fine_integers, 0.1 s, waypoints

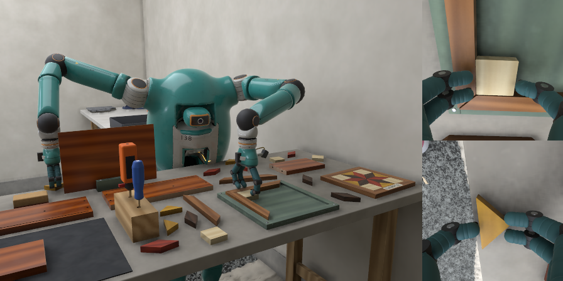R 255 -554 11, 0 -1 -100, 97 25 0, 27, tips 0 -23 129, 12 21 130, -12 21 130. L 544 83 33, 1 -1 -100, 97 24 0, 48, tips 0 36 134, 12 -30 131, -12 -30 131. Base. Camera 1554 -280 432, -95 23 -21, 24 97 -1
25496,-55372,1142,19166,24773,-94,2732,0,-2342,12920,1151,2109,13027,-1152,2091,13032,54373,8320,3279,19229,24660,-87,4843,0,3578,13414,1152,-2977,13088,-1151,-2972,13102,0,0,0

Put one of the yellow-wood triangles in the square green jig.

25501,-55374,1143,19276,24692,-102,2125,0,-2042,12920,1151,1609,13027,-1152,1591,13033,54373,8320,3879,19229,24671,-87,5197,0,3478,13214,1151,-3437,13286,-1151,-3431,13300,6,-1,1
